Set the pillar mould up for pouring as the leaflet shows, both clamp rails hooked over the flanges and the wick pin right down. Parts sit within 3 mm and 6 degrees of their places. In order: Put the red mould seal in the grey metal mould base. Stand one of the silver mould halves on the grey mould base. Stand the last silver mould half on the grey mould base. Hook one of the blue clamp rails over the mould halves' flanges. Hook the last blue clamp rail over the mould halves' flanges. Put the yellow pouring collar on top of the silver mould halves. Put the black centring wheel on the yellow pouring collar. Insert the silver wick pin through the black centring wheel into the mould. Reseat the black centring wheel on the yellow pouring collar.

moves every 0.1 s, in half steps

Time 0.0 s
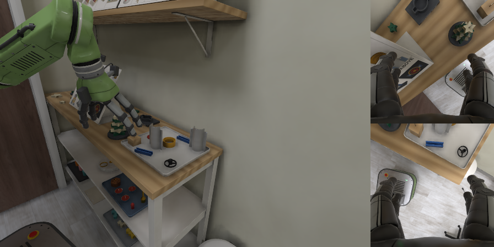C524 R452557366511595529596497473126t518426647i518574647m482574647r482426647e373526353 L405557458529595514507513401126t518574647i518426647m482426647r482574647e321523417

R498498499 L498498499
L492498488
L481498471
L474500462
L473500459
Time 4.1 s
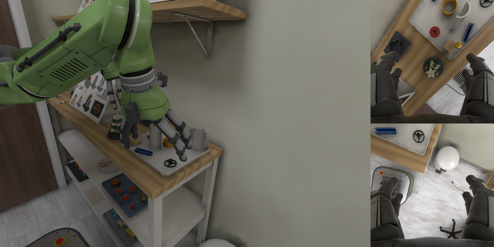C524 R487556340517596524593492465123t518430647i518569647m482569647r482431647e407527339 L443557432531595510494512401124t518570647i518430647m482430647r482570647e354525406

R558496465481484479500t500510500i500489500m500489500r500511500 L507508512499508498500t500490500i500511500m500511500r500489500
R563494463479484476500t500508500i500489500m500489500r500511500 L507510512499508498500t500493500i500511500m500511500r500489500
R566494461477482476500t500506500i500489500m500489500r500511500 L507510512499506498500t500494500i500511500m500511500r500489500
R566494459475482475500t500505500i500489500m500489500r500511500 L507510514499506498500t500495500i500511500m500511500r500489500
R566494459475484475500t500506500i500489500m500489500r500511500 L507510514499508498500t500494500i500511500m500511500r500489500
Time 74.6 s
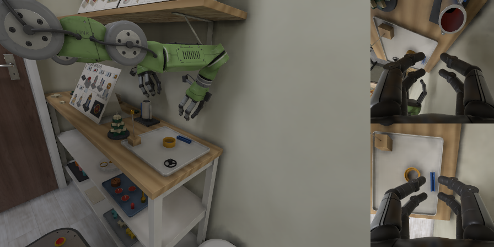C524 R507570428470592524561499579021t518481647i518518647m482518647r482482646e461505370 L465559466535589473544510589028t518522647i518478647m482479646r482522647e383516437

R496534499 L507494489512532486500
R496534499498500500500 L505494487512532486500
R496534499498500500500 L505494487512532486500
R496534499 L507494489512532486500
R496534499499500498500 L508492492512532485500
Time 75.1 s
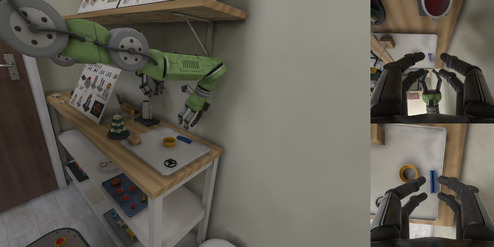C524 R507580428471593523561500579021t518481647i518518647m482518647r482482646e461508371 L468558463538588471570493571028t518522647i518478647m482479646r482522647e383517436

R496534499 L507494489512532485500
R496534499498498500500 L505494489512532486500
R497532497 L507494489512532486500
R498526500 L506494491509526488500
R498520500 L504494493506518491500
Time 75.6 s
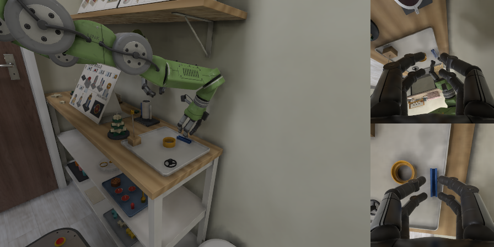C524 R507590428470593521560501580021t518481647i518518647m482518647r482482646e463510373 L471556461540586469585477547028t518522647i518478647m482479646r482522647e384517436

R496508499 L499496496503510497500
hold
hold
R496498499
hold
hold
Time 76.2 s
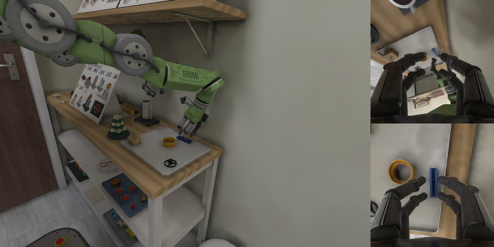C524 R507591428471593521560501580021t518481647i518518647m482518647r482482646e463511373 L471556460540586468587475543028t518522647i518478647m482479646r482522647e384517436

hold
L496498501
L496498501500500498500
hold
hold
R496504499
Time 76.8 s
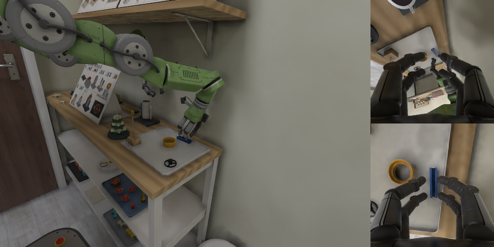C524 R507591428471593521560501580021t518481647i518518647m482518647r482482646e463511373 L471556461541586469587474543028t518522647i518478647m482479646r482522647e384517436

R496512499500502498500
R497514497
R497510497
R493504494
R490502489
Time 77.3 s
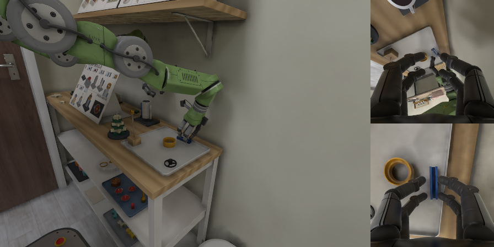C524 R507595427471593522561500579021t518481647i518518647m482518647r482482646e463512373 L471556461541586469587474543028t518522647i518478647m482479646r482522647e384517436

R488504489
R490506491
R491508494
R497504497
R498500500
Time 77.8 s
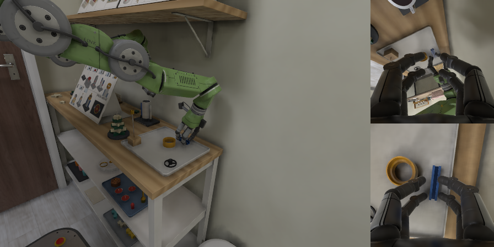C524 R505597425472593522561500579021t518481647i518518647m482518647r482482646e461514371 L471556461541586469587474543028t518522647i518478647m482479646r482522647e384517436

hold
hold
Rt500503500i500497500m500498500r500502500
Rt500505500i500495500m500495500r500504500
Rt500505500i500495500r500504500
Rt500505500i500495500m500495500r500504500
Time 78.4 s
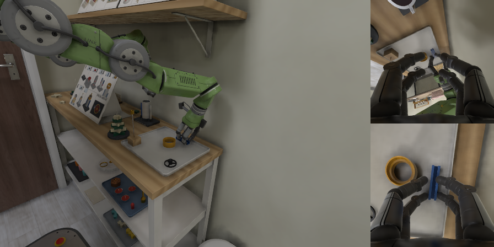C524 R506597426472593522561500579012t518486647i518514647m482516647r482484647e461514371 L471556461541586469587474543028t518522647i518478647m482479646r482522647e384517436

Rt500505500i500495500m500497500r500502500
Rt500505500i500495500m500499500r500499500
Rt500505500i500495500r500499500
Rt500505500i500495500
Rt500503500i500497500m500498499r500501500
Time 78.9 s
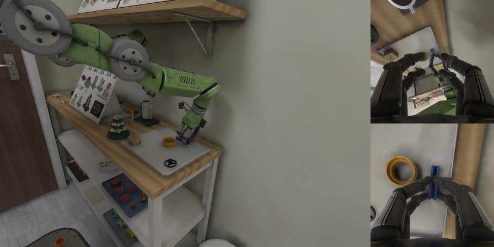C524 R506596426472593522561500579000t518493647i518508647m482516647r482484647e461514371 L471556461541586469587474543028t518522647i518478647m482479646r482522647e384517436

Rt500504497i500492496m500489496r500510496
Rt500511493i500482489m500479490r500520491
Rt500518489i500472482m500469484r500530484
Rt500519489i500472482m500468483r500531484
Rr500530484
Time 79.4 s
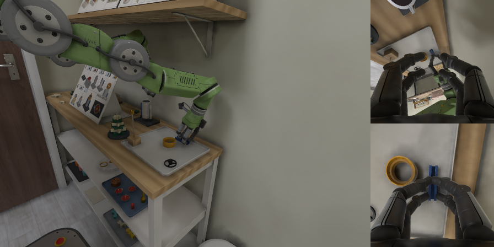C524 R505597425472593522561500579000t518495645i518505645m482513646r482487646e461514371 L471556461541586469587474543028t518522647i518478647m482479646r482522647e384517436

R496494499
R496476499
R493458502502500500500
R483450508512506503500
R472452513521512507500
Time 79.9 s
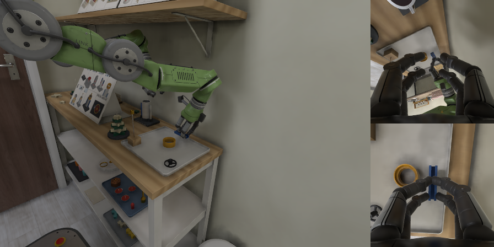C524 R503588427471592528563496577000t518495645i518505645m482513646r482487646e458514369 L471556461541586469587474543028t518522647i518478647m482479646r482522647e384517436

R465458516527514509500
R464460518529514509500
R464462518528516511500
R464462520528516511500
R464462520528516511500
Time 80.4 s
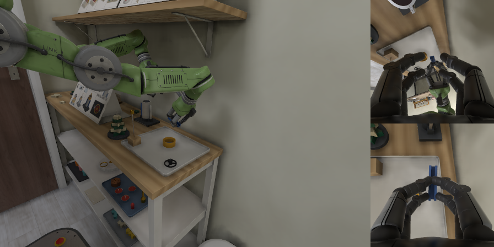C524 R494578433470579554574484565000t518495645i518505645m482513646r482487646e448518360 L471556461541586469587474543028t518522647i518478647m482479646r482522647e384517436

R464460520531514510500
R462462519531514510500
R462462519529516509500
R464462520529516509500
R464462520529514509500
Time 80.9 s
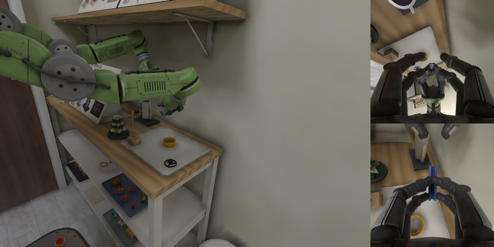C524 R485567439474559577584475548000t518495645i518505645m482513646r482487646e436523353 L471556461541586469587474543028t518522647i518478647m482479646r482522647e384517436

R468466521521510507500
R474472522511506505500
R483484516
hold
hold
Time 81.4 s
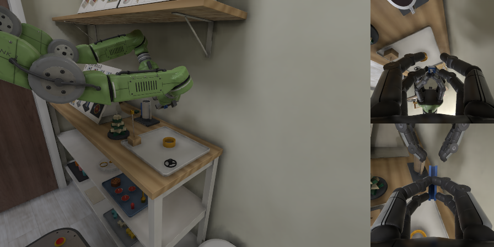C524 R481562443476553582587474543000t518495645i518505645m482513646r482487646e431524351 L471556461541586469587474543028t518522647i518478647m482479646r482522647e384517436

hold
R499498498
L497500497
L502506490498502501500
L510514484497504503500
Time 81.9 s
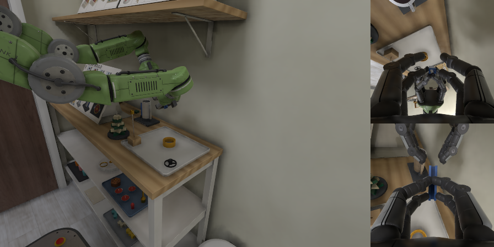C524 R481562443475552582587474543000t518495645i518505645m482513646r482487646e431524351 L472557459540586467587476542028t518522647i518478647m482479646r482522647e384517436

L515516481497504503500
L513516483497504503500
L507512487
L502504492
hold
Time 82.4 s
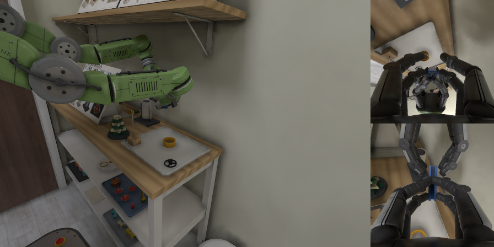C524 R481562443475552582587474543000t518495645i518505645m482513646r482487646e431524351 L475561456537586465589478540028t518522647i518478647m482479646r482522647e387515435

L496498499
hold
Lt500495500i500505500m500504500r500494500
hold
Lt500495500i500505500m500504500
Lt500495500i500505500m500504500r500494500
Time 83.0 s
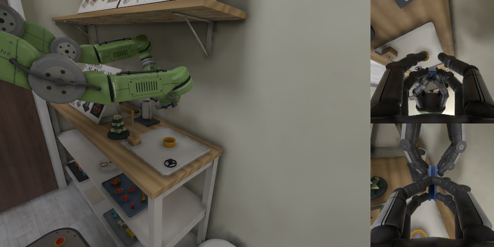C524 R481562443475552582587474543000t518495645i518505645m482513646r482487646e431524351 L475561456537586465589478540019t518517646i518483647m482482646r482517647e387515435

Lt500495500i500505500m500504500r500494500
Lt500495500i500505500m500504500r500494500
Lt500495500i500505500m500499500r500499499
Lt500495500i500505500m500499500
Lt500495500i500505500m500500499
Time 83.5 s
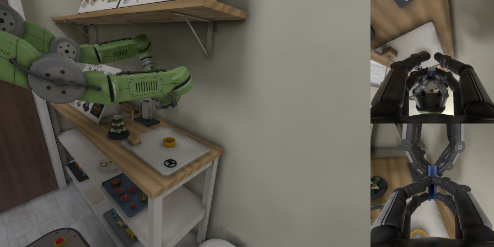C524 R481562443475552582587474543000t518495645i518505645m482513646r482487646e431524351 L475561456537586465589478541004t518509647i518489647m482483647r482514647e387515435

Lt500495500i500506500m500501500
Lt500499500i500501500r500498500
Lt500495497i500508496m500509497r500490496
Lt500488493i500519489m500520491r500479491
Lt500481488i500528482m500530484r500469483
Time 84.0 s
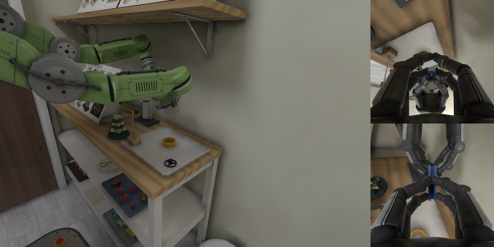C524 R481562443475552582587474543000t518495645i518505645m482513646r482487646e431524351 L475561456537586465589478541000t518505645i518494646m482485646r482513646e387515435

Lt500481488i500529481m500531483r500469482
Lt500482489i500528482m500530484
Rt500516491i500477486m500472486r500527486
Rt500504496i500491494m500485493r500515493 Lr500470483
Rt500490500i500509500m500501499r500499499
Rt500486502i500515502m500507501r500494501
Rm500507501r500493501
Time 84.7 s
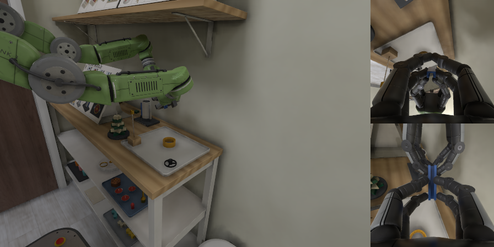C524 R481562443475552582587474543013t518485646i518513645m482517646r482483646e431524351 L475561456537586465589478541000t518504645i518494645m482485646r482512646e387515435

Rm500507501r500494501
Rm500503500r500497500
Rt500499500m500501500r500499500
R500498492m500499500r500501500 L492492506
R508500477 L482480520
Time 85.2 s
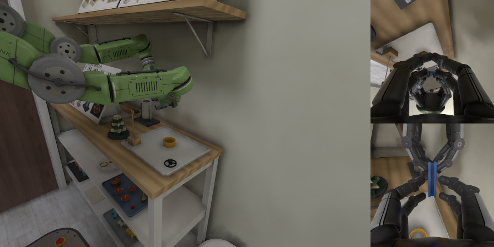C524 R481562442476552582587474543023t518480647i518519647m482521647r482479646e431524350 L474560457537586465589478540000t518504645i518494645m482485646r482512646e387515435

R505498472494498499500t500499500i500501500 L479476524495494503500
R493494478485498496500 L486486515492482508500
R483492485475498492500 L492494506489472512500
R477488494469496490500 L496498501488468514500
R472486497468496490500 L496498499488468514500
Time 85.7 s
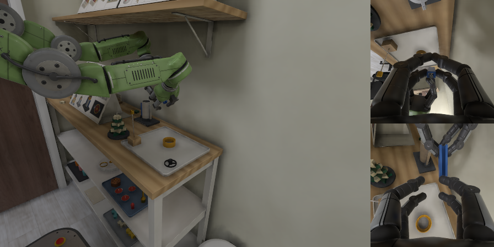C524 R479561437477568569584478549025t518479647i518520647m482520647r482480646e429521350 L472557460537586466579490560000t518504645i518494645m482485646r482512646e386514437

R472484495467498492500 L496498499488468514500
R465484493469496492500 L496498501488468514500
R449482489471494493500 L496496501488470514500
R430484484472492495500e477490500 L496496501488470514500
R414490482474490497500e472502495 L496498499489468512500
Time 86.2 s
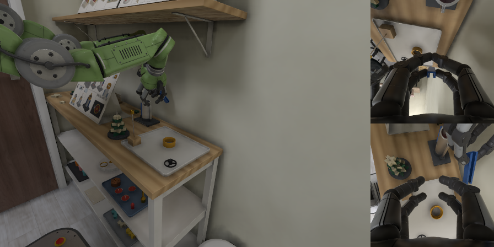C524 R465557434480586547581488558025t518479647i518520647m482520647r482480646e424516351 L471557461535587467558508581000t518504645i518494645m482486646r482512646e387513437

R404496480479488501500e472510489 L496498499489468512500
R401500477487488509500e471512482 L496498501488468514500
R413502478494488515500 L498498501488468514500
R430502482500490516500 L498498500489468512500
R454502488503492513500 L498498500489468512500
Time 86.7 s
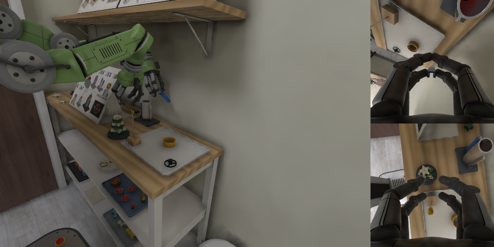C524 R443558429469587538576498565025t518479647i518520647m482520647r482480646e416518345 L471557461535588468529523593000t518504645i518494645m482486646r482512646e387512437

L498498501489468512500
R494500499 L498498501489468512500
R498500500500500502500 L496498501489468512500
L496496501489468512500
L496498499490468514500
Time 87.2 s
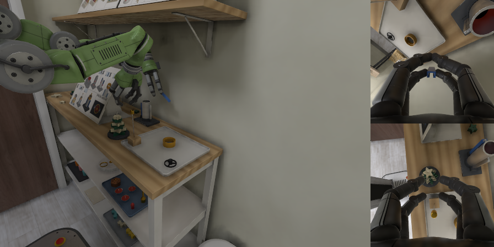C524 R442558428467586538575500566025t518479647i518520647m482520647r482480646e416518345 L471557462534589469496534594000t518504645i518494645m482486646r482512646e386511437

L496498499490468514500
L496498499489468512500
L498498501489468512500
L498498501489468512500
L496498501489468512500
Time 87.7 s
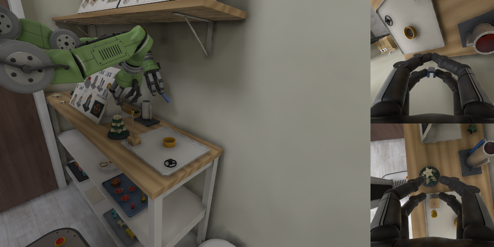C524 R442558428467586538575500566025t518479647i518520647m482520647r482480646e416518345 L471557462533590470464541584000t518504645i518494645m482486646r482512646e387509437

L496498501489468512500
L496496501489468512500
L496498499491468512500
L496500499491468512500
L498498500491468510500
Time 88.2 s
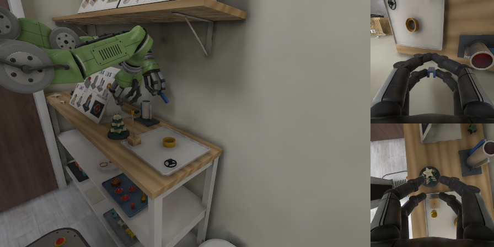C524 R442558428467586538575500566025t518479647i518520647m482520647r482480646e416518345 L470557463531590471436543564000t518504645i518494645m482486646r482512646e387507437

L498496501491468510500e500500500
L496496501489466510500
L496496501489466512500
L496498501491468512500
L498500500491468510500
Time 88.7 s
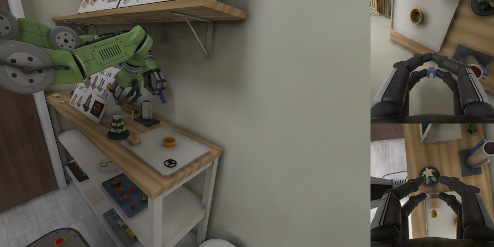C524 R442558428467586538575500566025t518479647i518520647m482520647r482480646e416518345 L470557463531591473415539536000t518504645i518494645m482486646r482512646e387507437

L498498500491468510500
L496498499489466512500
L496498501489466512500
L496498501491468510500
L498498501491468510500
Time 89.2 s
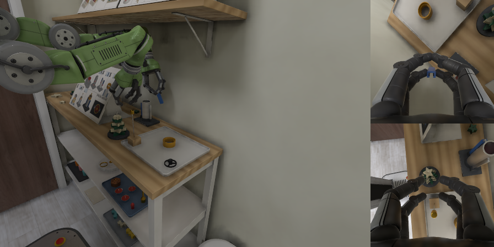C524 R442558428467586538575500566025t518479647i518520647m482520647r482480646e416518345 L470557464529592474405531504000t518504645i518494645m482486646r482512646e387505436

L496498499491468510500
L496496499491466510500
L496498499491466510500
L498498501491468510500
L498498501491466510500
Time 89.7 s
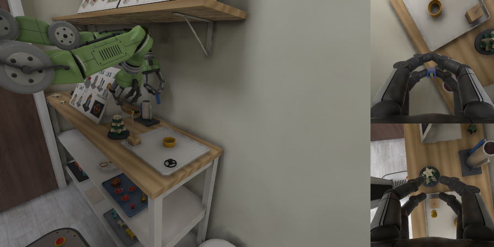C524 R442558428467586538575500566025t518479647i518520647m482520647r482480646e416518345 L469557464528593475407521471000t518504645i518494645m482486646r482512646e388503436

L498498500491466510500
L496498499491466510500e500498500
L496496501491466510500
L496498501491468510500
L498498501492468508500
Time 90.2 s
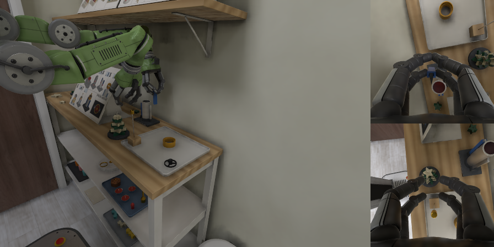C524 R442558428467586538575500566025t518479647i518520647m482520647r482480646e416518345 L469556465527593476419508441000t518504645i518494645m482486646r482512646e388501436

L496498501492468508500
L491498504492470508500
L482498512494478507500
L472502520497490503500
L474500520
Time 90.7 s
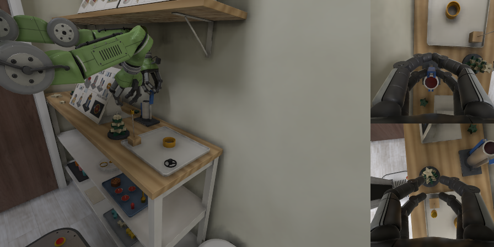C524 R442558428467586538575500566025t518479647i518520647m482520647r482480646e416518345 L465557468526593476432500426000t518504645i518494645m482486646r482512646e386500437

L485500511500500500500
hold
hold
hold
hold
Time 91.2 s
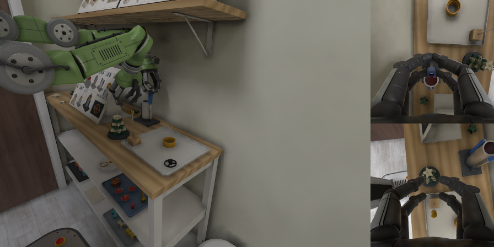C524 R442558428467586538575500566025t518479647i518520647m482520647r482480646e416518345 L464557469526594476432500427000t518504645i518494645m482486646r482512646e385500438

L500504498
L503510497
L501510496
L499508498
L496502501
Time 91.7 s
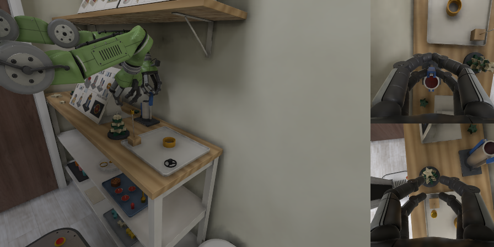C524 R442558428467586538575500566025t518479647i518520647m482520647r482480646e416518345 L465560469526594476432500427000t518504645i518494645m482486646r482512646e386501438

L493500504
L493498504
L493500502
L496504501
L496506499
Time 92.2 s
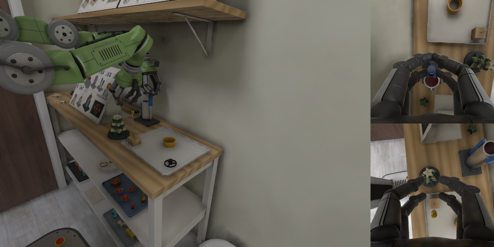C524 R442558428467586538575500566025t518479647i518520647m482520647r482480646e416518345 L464560470526593476432500427000t518504645i518494645m482486646r482512646e385501438

L497504497
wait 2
L498498500
hold
L498500500
L496508501499496498500
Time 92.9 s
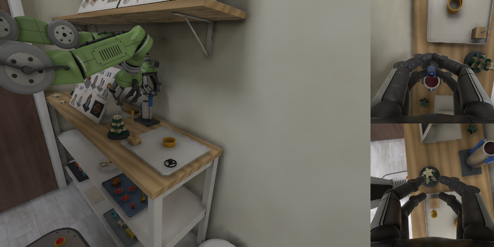C524 R442558428467586538575500566025t518479647i518520647m482520647r482480646e416518345 L464561470526593476432500427000t518504645i518494645m482486646r482512646e385502438

L493516502497494495500
L494524500497496495500
L498530500497498495500
L498536500499498498500
L498538500
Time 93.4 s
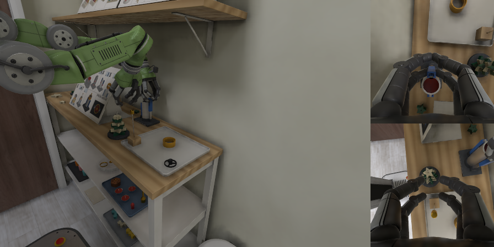C524 R442558428467586538575500566025t518479647i518520647m482520647r482480646e416518345 L464568470530592475435501424000t518504645i518494645m482486646r482512646e384506439

L498540500
L498540500
L496532499
L496522499
L498510500
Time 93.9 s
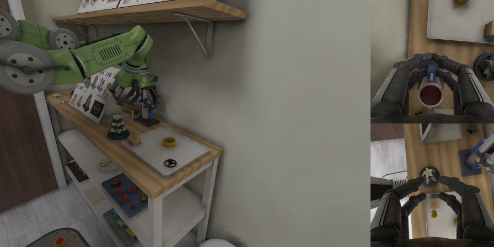C524 R442558428467586538575500566025t518479647i518520647m482520647r482480646e416518345 L464578470530592475435501424000t518504645i518494645m482486645r482512646e384508439

hold
hold
hold
R507504506498506500500t500498500i500503500m500503500r500497500 Li500527483
R517510513499512498500t500492500i500508500m500508500r500491500 Lt500489494i500519489m500523490r500478489
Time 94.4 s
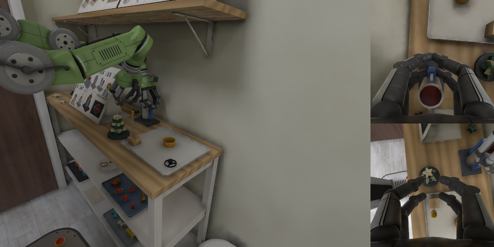C524 R442558429467587538576500565026t518479647i518521647m482521647r482480646e416518345 L464578470530592475435501424000t518504645i518494645m482486645r482512646e384508439

R528514520499516498500t500487500i500513500m500514500r500486500 Lt500503499i500502497m500509497r500493497
R533518523499522498500t500483500i500517500m500517500r500483500 Lt500512502i500490501m500498501r500504501
R537520526499524498500t500486500i500515500m500515500r500485500 Lt500512502i500488502m500497501r500505501
R539520524499524496500 L497498497m500496501r500504500
R540520521499524496500r500495500 L497476497i500494501r500503500
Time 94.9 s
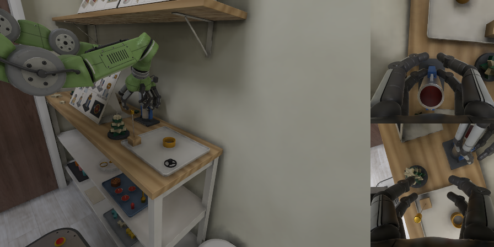C524 R452563435477588542587500549064t518460647i518540647m482540647r482460647e420520349 L464578470530592475435501424016t518516647i518485646m482483646r482517647e384508439

R538520514499524496500 L495452497t500502500i500496500m500498500
R539520508499524498500 L484440490500494502500t500504500i500495500m500496500r500504500e485498488
R540520504500524498500 L468438481501488504500t500504500e473510477
R541520500501524496500 L445448472502482507500
R544522497501524496500 L427462463502476509500
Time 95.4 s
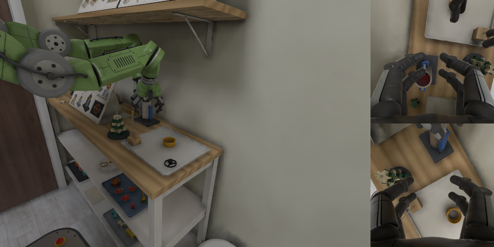C524 R465570438487589545596499529067t518459647i518541647m482541647r482459647e422522351 L457564467530593479442501419026t518521647i518479647m482479647r482521646e377510433

R543522492500526498500 L414480455500474508500
R542522488500526498500 L409494454499472510500
R541522484500524498500 L407500453501472511500
R538524481500524498500 L407502453501472511500
R537524476502524499500 L407502453499472510500
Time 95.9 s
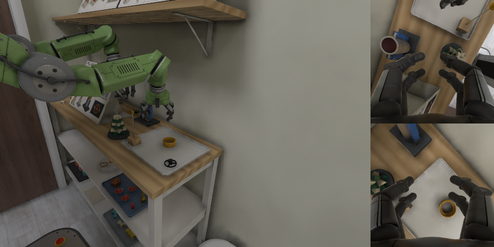C524 R477576435498589546600499506067t518459647i518541647m482541647r482459647e424524351 L433562456528596489465500406027t518521647i518479647m482479647r482522647e355516416

R535526470502524500500 L408502456499472510500
R533524467500524500500 L414510457501472511500
R532524465500524500500e498502493 L420522459501472513500e438518451
R530524464502524500500e498496493 L433546464501474511500e448530460
R530526464500522500500e496494493 L445566473501476511500e455530466
